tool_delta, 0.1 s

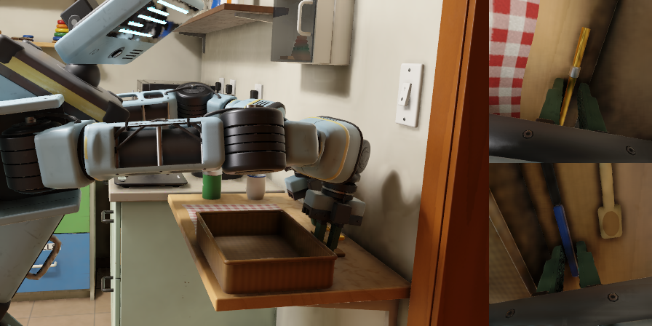R 173 365 1026, -17 98 -4, 95 18 25, 17. L 203 363 1273, 32 95 8, 92 -33 23, 19. Base. Camera 381, 1 18 98, 100 -5 0

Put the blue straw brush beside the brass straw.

R500500501500500500497 L500500503500499501497 B500500500
